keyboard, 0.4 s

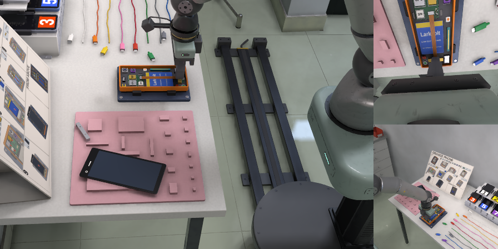R 53 884 1022, -1 100 0, -10 0 100, 0. Camera 918, 6 72 69, 100 -8 0

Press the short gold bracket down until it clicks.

> a1 r20 s1
